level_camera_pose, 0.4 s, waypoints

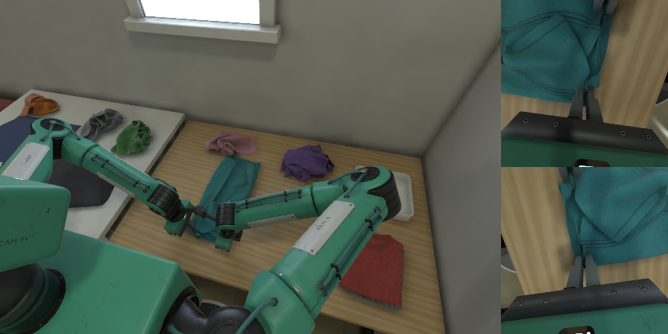R -124 855 381, -14 98 12, 28 -7 96, 6. L -256 855 425, 18 98 1, -29 7 -95, 7. Base. Camera 871, -4 77 64, 100 5 0
R469714345486598512528493596006 L436714356518598501471507405007 B500500500

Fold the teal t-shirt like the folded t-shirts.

R469714346486598511529494595007 L436714357518598501471507405007
